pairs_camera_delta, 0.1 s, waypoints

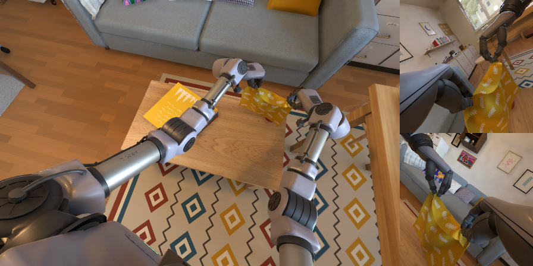R 398 -138 724, -8 -4 100, -7 -100 -5, 0, tips 15 45 121, 21 54 124, 5 56 125, -11 51 122, -29 52 110. L 266 -221 758, 40 26 88, -87 41 28, 0, tips 14 -36 125, 21 -50 125, 5 -48 126, -11 -47 122, -28 -48 109. Base. Camera 1319, 0 -36 -93

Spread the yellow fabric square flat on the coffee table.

R: position x=+0 y=+5 z=+14 rotation rx=-0.2 ry=-0.5 rz=-0.2 grip=+1 thumb thumb_x=+1 thumb_y=+7 thumb_z=-3 index index_x=+0 index_y=-5 index_z=-2 middle middle_x=+0 middle_y=-2 middle_z=-1 ring ring_x=+0 ring_y=+1 ring_z=+0 little little_x=+0 little_y=+0 little_z=+0 | L: position x=+0 y=+5 z=+14 rotation rx=-0.1 ry=-0.1 rz=+0.3 thumb thumb_x=+3 thumb_y=-20 thumb_z=-7 index index_x=-1 index_y=+12 index_z=-5 middle middle_x=+0 middle_y=+6 middle_z=-3 ring ring_x=+0 ring_y=-1 ring_z=+0 little little_x=+0 little_y=+0 little_z=+0 | base forward=+0 left=+0 turn_left=+0.0
